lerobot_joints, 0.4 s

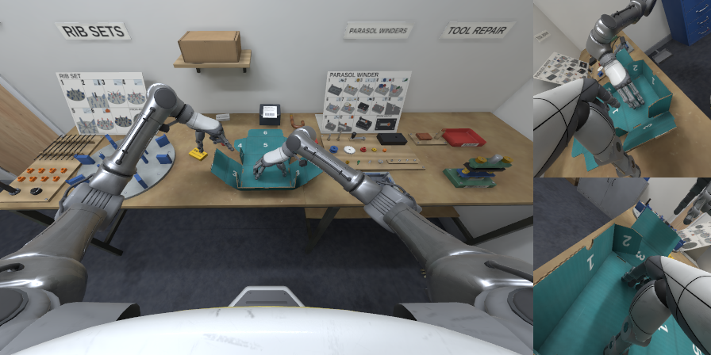R joints 43 25 -42 90 72 -72 -40, 621 -17 11, 1 4 -100, -2 100 4, 104, tips 9 -11 132, 25 113 135, 6 113 136, -11 113 132. L joints 41 39 -19 101 83 -91 -37, 631 192 158, 1 -4 -100, -10 99 -4, 70, tips 9 8 133, 16 -110 135, 6 -47 80, -10 -43 71. Torso joints 695. Base. Head 0 52. Camera 127 0 623, 62 0 -78, 0 -100 0
{"right_j1.pos": 43.4, "right_j2.pos": 24.9, "right_j3.pos": -42.2, "right_j4.pos": 90.0, "right_j5.pos": 72.3, "right_j6.pos": -72.0, "right_j7.pos": -40.3, "right_grip.pos": 100, "right_thumb_x.pos": 8.7, "right_thumb_y.pos": -10.8, "right_thumb_z.pos": 132.2, "right_index_x.pos": 25.2, "right_index_y.pos": 112.9, "right_index_z.pos": 134.7, "right_middle_x.pos": 6.3, "right_middle_y.pos": 112.9, "right_middle_z.pos": 135.7, "right_ring_x.pos": -11.2, "right_ring_y.pos": 113.4, "right_ring_z.pos": 131.6, "left_j1.pos": 41.4, "left_j2.pos": 38.9, "left_j3.pos": -18.7, "left_j4.pos": 101.2, "left_j5.pos": 83.1, "left_j6.pos": -91.3, "left_j7.pos": -36.9, "left_grip.pos": 68, "left_thumb_x.pos": 9.0, "left_thumb_y.pos": 8.1, "left_thumb_z.pos": 133.3, "left_index_x.pos": 16.4, "left_index_y.pos": -109.6, "left_index_z.pos": 135.1, "left_middle_x.pos": 6.4, "left_middle_y.pos": -46.9, "left_middle_z.pos": 79.9, "left_ring_x.pos": -10.3, "left_ring_y.pos": -43.4, "left_ring_z.pos": 71.0, "t1.pos": 695.5, "forward.pos": 0.0, "left.pos": 0.0, "turn_left.pos": 0.0, "pan.pos": 0.0, "tilt.pos": 51.6}

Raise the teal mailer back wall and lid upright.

{"right_j1.pos": 43.1, "right_j2.pos": 24.3, "right_j3.pos": -42.8, "right_j4.pos": 88.3, "right_j5.pos": 72.3, "right_j6.pos": -71.8, "right_j7.pos": -41.0, "right_grip.pos": 89, "right_thumb_x.pos": 9.7, "right_thumb_y.pos": -6.0, "right_thumb_z.pos": 133.2, "right_index_x.pos": 25.0, "right_index_y.pos": 113.2, "right_index_z.pos": 134.6, "right_middle_x.pos": 5.3, "right_middle_y.pos": 113.1, "right_middle_z.pos": 137.2, "right_ring_x.pos": -11.3, "right_ring_y.pos": 113.4, "right_ring_z.pos": 131.7, "left_j1.pos": 43.5, "left_j2.pos": 36.9, "left_j3.pos": -20.7, "left_j4.pos": 96.9, "left_j5.pos": 81.1, "left_j6.pos": -90.0, "left_j7.pos": -39.8, "left_grip.pos": 65, "left_thumb_x.pos": 9.3, "left_thumb_y.pos": 7.1, "left_thumb_z.pos": 133.8, "left_index_x.pos": 16.5, "left_index_y.pos": -110.4, "left_index_z.pos": 135.0, "left_middle_x.pos": 6.8, "left_middle_y.pos": -47.4, "left_middle_z.pos": 79.3, "left_ring_x.pos": -10.8, "left_ring_y.pos": -43.2, "left_ring_z.pos": 70.5, "t1.pos": 694.5, "forward.pos": 0.0, "left.pos": 0.0, "turn_left.pos": 0.0, "pan.pos": 0.1, "tilt.pos": 51.6}
